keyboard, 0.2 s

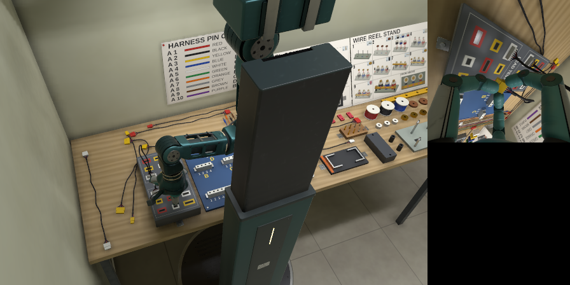R -130 1043 725, -16 89 42, -29 -45 84, 17, tips 0 -9 129, 18 10 136, -18 10 136. Base. Camera 1924, 1 75 67, 100 -2 0

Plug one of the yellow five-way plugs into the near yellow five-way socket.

> a7 f14 w20 x15
